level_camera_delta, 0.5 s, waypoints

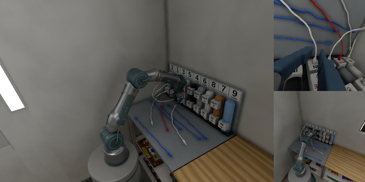R 234 748 1132, -6 91 41, -33 -40 86, 21. Base. Camera 867, -6 48 88, 99 13 0

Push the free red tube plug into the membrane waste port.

R462451427494563504500 B500500500
